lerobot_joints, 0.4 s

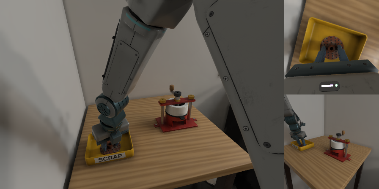R joints -9 29 16 119 -31 15 28, 533 196 22, 32 13 -94, 38 -92 0, 36. Torso joints 454. Camera 93 159 407, 90 -18 -41, -22 -98 -4
{"j1.pos": -9.2, "j2.pos": 28.6, "j3.pos": 16.0, "j4.pos": 119.0, "j5.pos": -31.0, "j6.pos": 14.5, "j7.pos": 28.3, "grip.pos": 33, "t1.pos": 453.9}

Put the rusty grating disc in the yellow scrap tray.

{"j1.pos": -3.9, "j2.pos": 25.6, "j3.pos": 22.5, "j4.pos": 118.2, "j5.pos": -30.1, "j6.pos": 19.5, "j7.pos": 26.9, "grip.pos": 33, "t1.pos": 453.6}
